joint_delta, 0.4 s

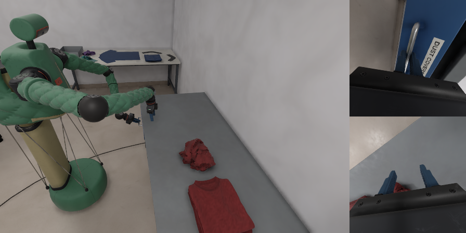R joints 101 45 -114 107 87 -69 79, 771 -206 1031, 10 0 -99, 29 96 3, 59. L joints 52 46 -111 106 -26 -67 27, 666 220 674, 88 1 -48, 48 1 88, 12. Torso joints 783. Base. Camera 661 -1279 1814, 20 79 -58, 98 -21 5

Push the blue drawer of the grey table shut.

L503495505488504511496488 B500500500
